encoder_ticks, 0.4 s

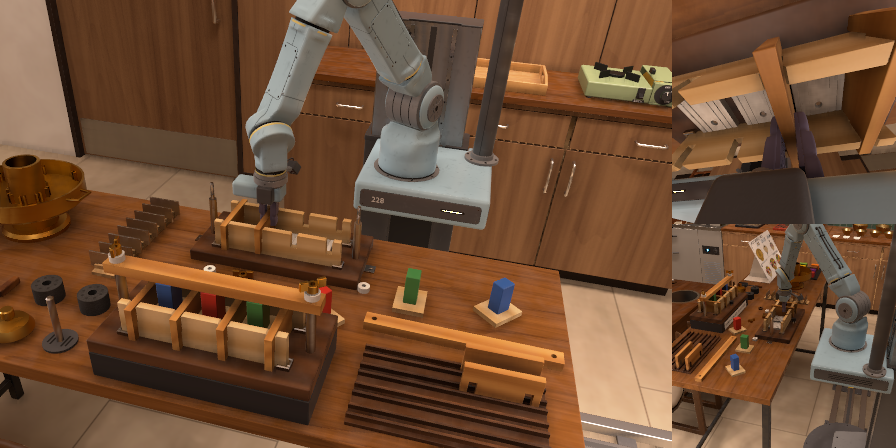R joints 26 37 -10 121 7 27 -54, 416 -239 77, -1 0 -100, 0 -100 0, 11. Torso joints 590. Base. Camera 1417 124 704, -84 -19 -51, -24 97 5
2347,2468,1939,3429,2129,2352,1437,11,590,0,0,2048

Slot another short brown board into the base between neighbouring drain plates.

2351,2480,1944,3427,2134,2343,1437,21,590,0,0,2048
